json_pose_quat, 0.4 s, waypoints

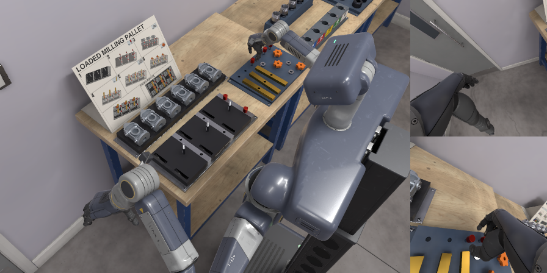R 513 -557 64, 0 0 -100, 86 -51 0, 24, tips 15 20 124, 15 73 125, 7 44 74, -10 40 66, -22 39 60. L 403 438 272, -13 7 -99, -93 -35 10, 96, tips 15 12 123, 21 -106 124, 4 -106 125, -13 -107 122, -28 -104 102. Base. Camera -4 662 1215, 31 -50 -81, -83 -56 3
{"right": {"position": [0.513, -0.557, 0.064], "rotation": [0.001, 0.868, 0.496, -0.001], "gripper": 0.024, "thumb": [0.015, 0.020, 0.124], "index": [0.015, 0.073, 0.125], "middle": [0.007, 0.044, 0.074], "ring": [-0.010, 0.040, 0.066], "little": [-0.022, 0.039, 0.060]}, "left": {"position": [0.403, 0.438, 0.272], "rotation": [0.011, 0.817, -0.571, -0.075], "gripper": 0.096, "thumb": [0.015, 0.012, 0.123], "index": [0.021, -0.106, 0.124], "middle": [0.004, -0.106, 0.125], "ring": [-0.013, -0.107, 0.122], "little": [-0.028, -0.104, 0.102]}, "base": [0.000, 0.000, 0.000]}

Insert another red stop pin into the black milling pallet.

{"right": {"position": [0.513, -0.557, 0.037], "gripper": 0.014, "thumb": [0.015, 0.028, 0.124], "index": [0.015, 0.066, 0.125], "middle": [0.007, 0.043, 0.074], "little": [-0.021, 0.039, 0.060]}}
